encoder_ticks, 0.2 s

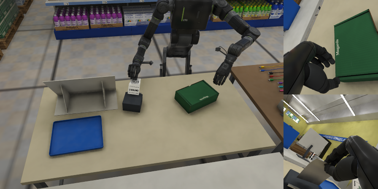R joints 6 23 8 91 0 0 23, 579 -414 946, 87 -11 -47, 47 -6 88, 0, tips 15 40 124, 22 50 125, 4 52 125, -12 46 121, -27 49 109. L joints 70 38 -70 85 69 -58 5, 575 141 947, 0 0 -100, -78 62 0, 32, tips 15 -23 125, 21 -70 126, 5 -71 125, -13 -72 122, -27 -74 109. Torso joints 334. Base. Camera 1628 -372 1843, -71 0 -71, -2 100 2
2112,2310,2144,3087,2044,2044,2305,0,15,40,124,22,50,125,4,52,125,-12,46,121,-27,49,109,2840,2480,1254,3012,2838,1388,2110,32,15,-23,125,21,-70,126,5,-71,125,-13,-72,122,-27,-74,109,334,0,0,2048

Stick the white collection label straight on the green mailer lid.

2110,2323,2134,3140,2052,1995,2310,0,16,53,119,20,41,122,4,49,123,-12,46,120,-27,49,109,2840,2480,1254,3012,2838,1388,2110,32,15,-23,125,21,-71,126,4,-71,125,-13,-72,122,-27,-73,109,334,0,0,2048
